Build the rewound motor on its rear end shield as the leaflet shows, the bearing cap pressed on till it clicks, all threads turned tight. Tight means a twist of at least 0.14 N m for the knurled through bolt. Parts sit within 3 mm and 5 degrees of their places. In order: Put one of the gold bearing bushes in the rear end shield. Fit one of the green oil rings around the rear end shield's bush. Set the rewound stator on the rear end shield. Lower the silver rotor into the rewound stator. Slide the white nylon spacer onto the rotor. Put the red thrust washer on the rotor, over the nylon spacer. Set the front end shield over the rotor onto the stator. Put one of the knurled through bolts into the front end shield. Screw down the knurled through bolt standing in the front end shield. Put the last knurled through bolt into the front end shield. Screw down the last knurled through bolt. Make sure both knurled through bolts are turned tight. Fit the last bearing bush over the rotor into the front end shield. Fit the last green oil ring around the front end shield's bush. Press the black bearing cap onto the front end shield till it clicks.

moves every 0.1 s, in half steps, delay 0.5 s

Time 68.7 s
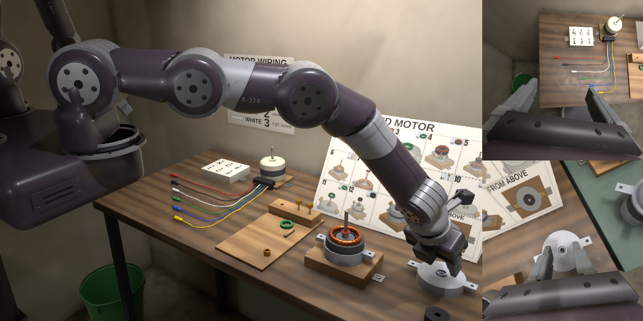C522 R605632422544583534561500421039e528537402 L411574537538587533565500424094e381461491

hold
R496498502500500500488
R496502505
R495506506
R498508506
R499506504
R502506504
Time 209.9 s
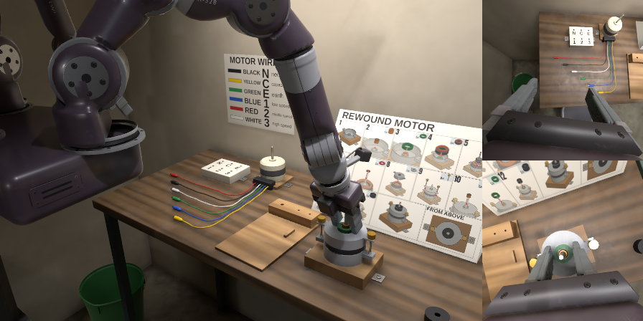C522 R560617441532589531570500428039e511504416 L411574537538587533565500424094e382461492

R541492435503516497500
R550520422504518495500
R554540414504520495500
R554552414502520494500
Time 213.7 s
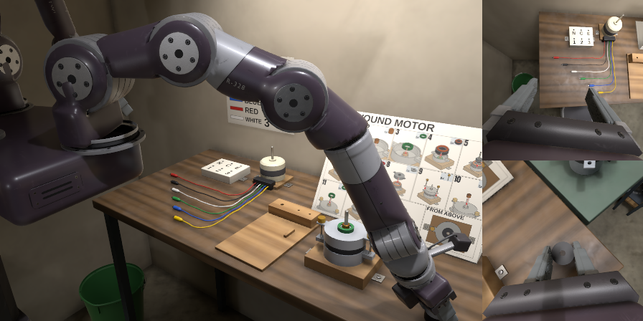C522 R592636397551584519537500407041e523531391 L411574537538587533565500424094e382461492

R445438569502480501500
R441442571502480501500
R440444572502480501500
R440450575500480500500
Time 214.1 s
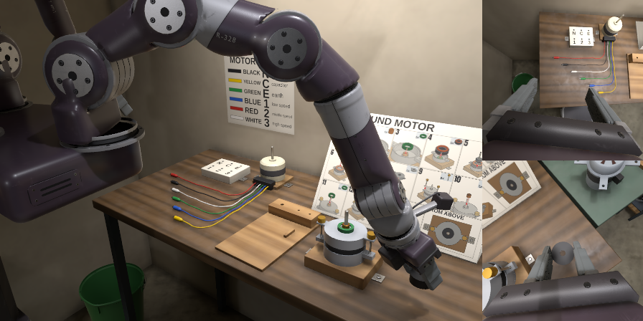C522 R585621408549584524545500411041e520514396 L411574537538587533565500424094e382460492

R440456575500480500500
R442466569500480503500
R450480560500482503500
R466500542502488501500
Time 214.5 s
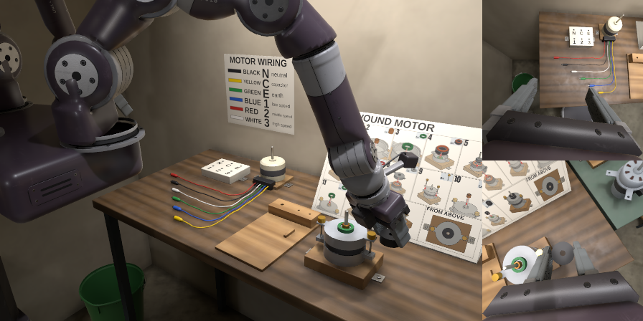C522 R573609423545584531557500418041e514500404 L411574537538587533565500424094e382460492

R479514524502492501500
R488512511
hold
hold
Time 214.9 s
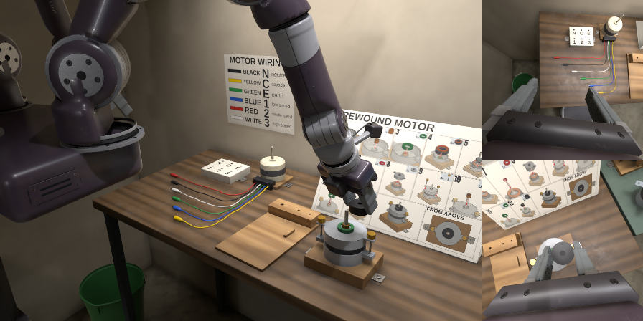C522 R563602436540584535566499425041e508493410 L411574538538587533565500424094e382460492

R497498497
hold
hold
R498500499
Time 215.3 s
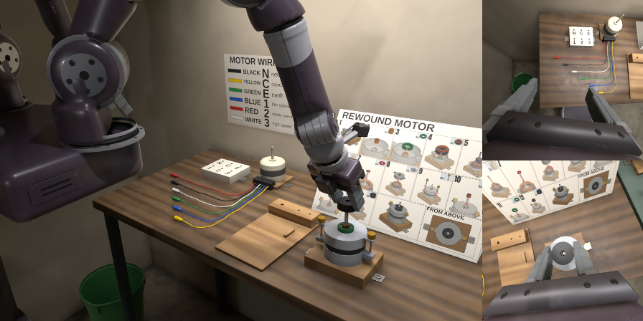C522 R560604441538585538570501428041e507494413 L411574538538587533565500424094e382460492

R497504500
R497506500
R496508499
R497510497
R497510497
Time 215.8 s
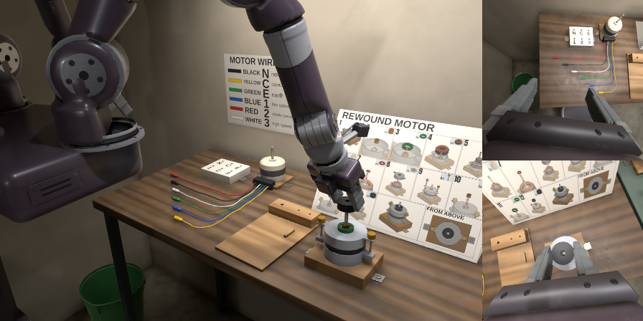C522 R559604441538585538570500428041e507494413 L411574537538587533565500424094e382460492

R498508499
R498508499
R497510500
R498510499
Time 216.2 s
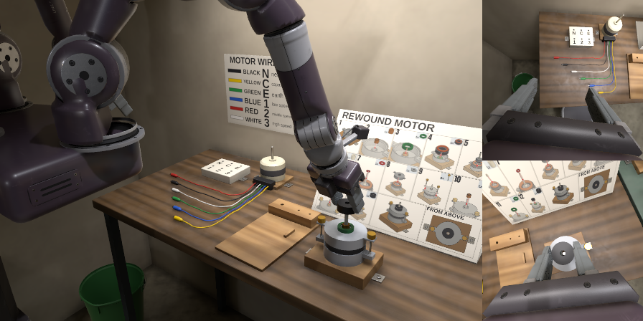C522 R559606441538585538570500428041e507496413 L411574538538587533565500424094e382460492

R497510497
R497508497
R498508499
R498508499
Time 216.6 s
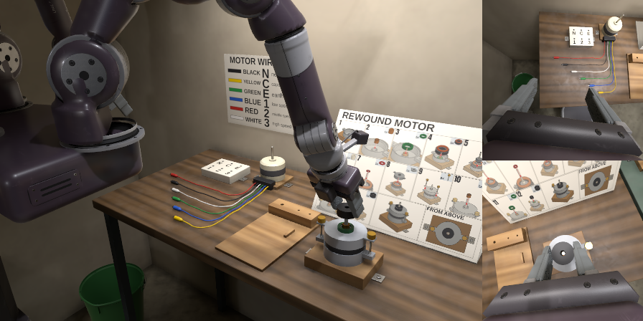C522 R559609441538585538570501428041e508498413 L411574538538587533565500424094e382460492

R497510500
R497510500
R497510497
R497508497
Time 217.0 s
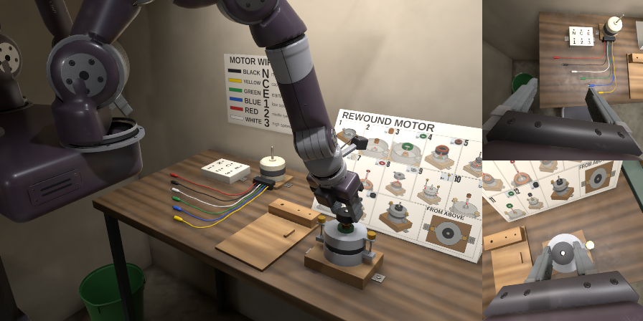C522 R559611441538585538570501428041e508500413 L411574537538587533565500424094e382460492

R498508499
R498508499
R497510500
R497510500
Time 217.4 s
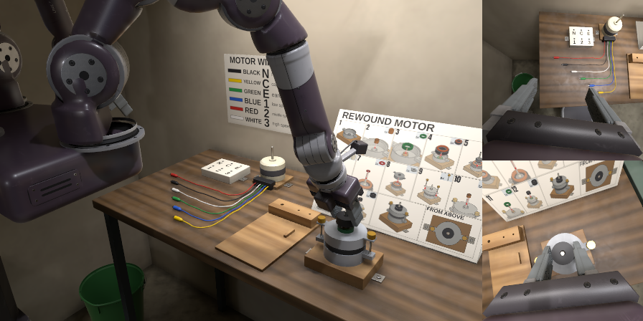C522 R559614441538585538570500428041e509503413 L411574538538587533565500424094e382460492

R498508499
R498498499
hold
hold
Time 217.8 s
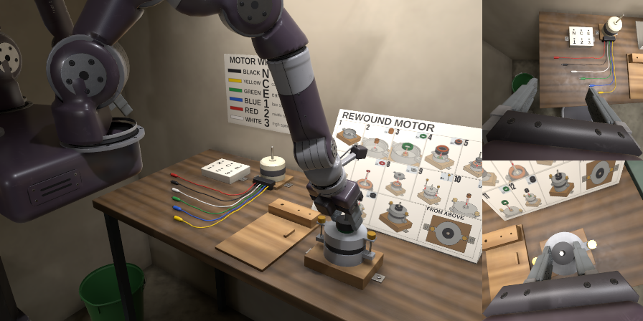C522 R559616441538585538570500428041e509505413 L411574537538587533565500424094e382460492

hold
hold
hold
R497502500
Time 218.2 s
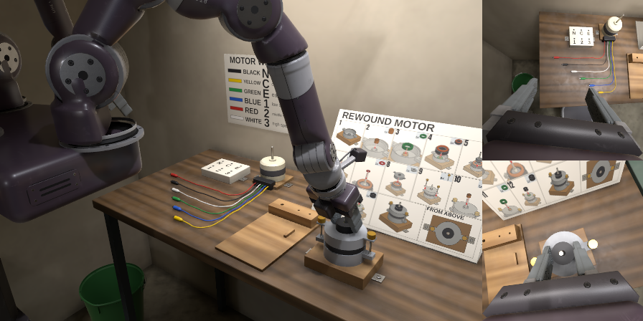C522 R559617441538584538570500428041e509506413 L411574537538587533565500424094e382460492

R497504500
R497508500
R497510500500500500500
R498512499
R498514499
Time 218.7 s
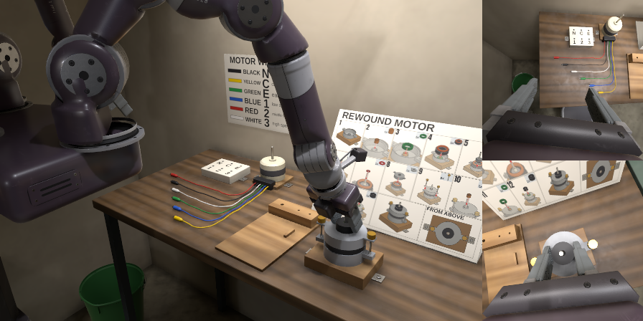C522 R559617441538585538570500428041e509506413 L411574537538587533565500424094e382460492

hold
R497512500
hold
hold
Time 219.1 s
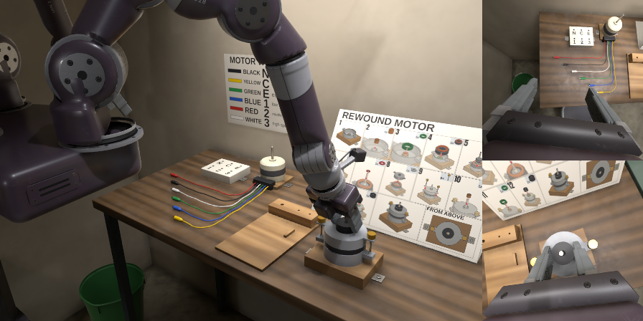C522 R559617441539584538570500428041e509506413 L410574537538586533565500424094e382460492

R497506500
R497502500499500502510
R497502500499500502507
R498496499
R495476496
R491454492500500500519
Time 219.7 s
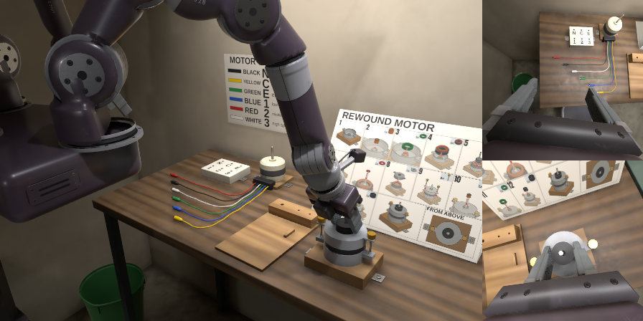C522 R559618441539584538570500428041e509506413 L410574537538587533565500424094e382460492

R483432486501500498500
R477420480
R474416478
R476422479
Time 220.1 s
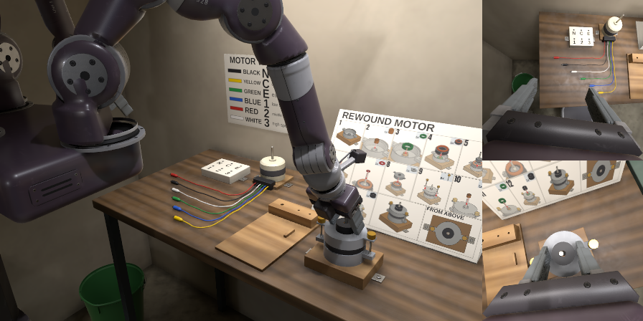C522 R559618441538584537570500428050e509506413 L411574538538587533565500424094e382460492

R482440481500500500500
R485462487
R492482493
R497492497
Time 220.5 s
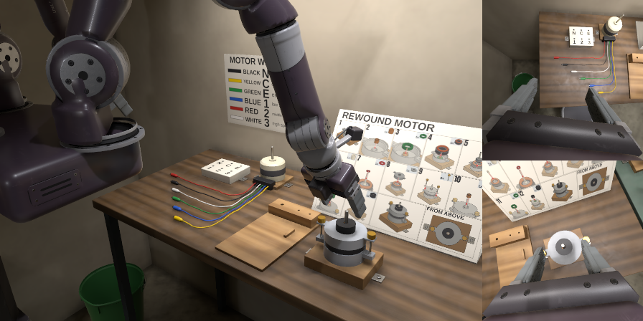C522 R556603437539584538570500428070e504494411 L411574537538587533565500424094e382460492

hold
hold
hold
hold
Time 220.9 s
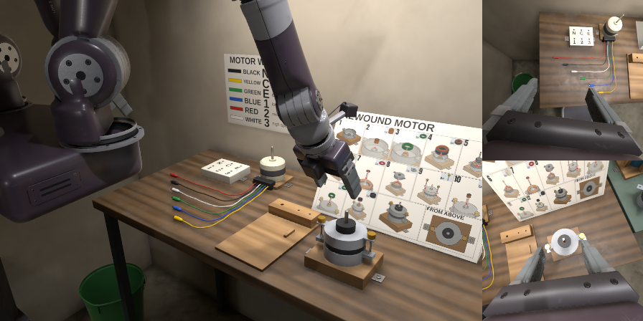C522 R552592434540584538570499428070e498482408 L411574537538587533565500424094e382460492

hold
hold
hold
hold
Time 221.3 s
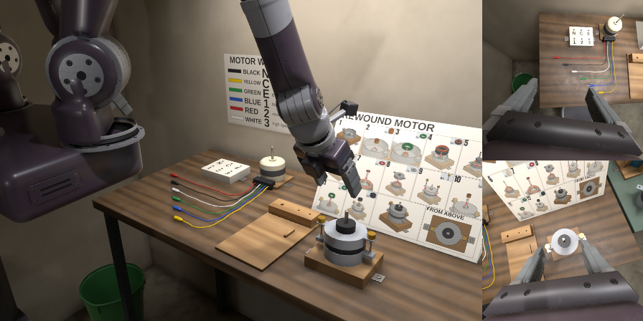C522 R552592434539584538570500428070e498482408 L411574537538587533565500424094e382460492

hold
hold
hold
hold
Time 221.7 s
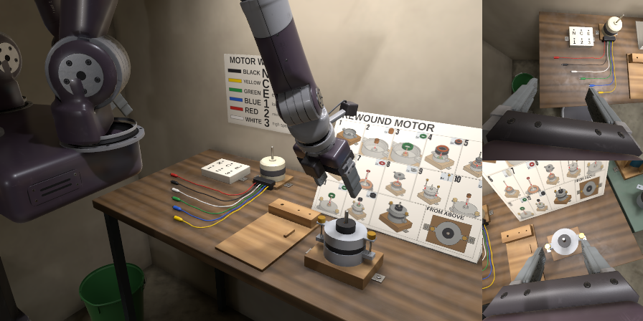C522 R552592434539584538570500428070e498482408 L411574537538587533565500424094e382460492

done
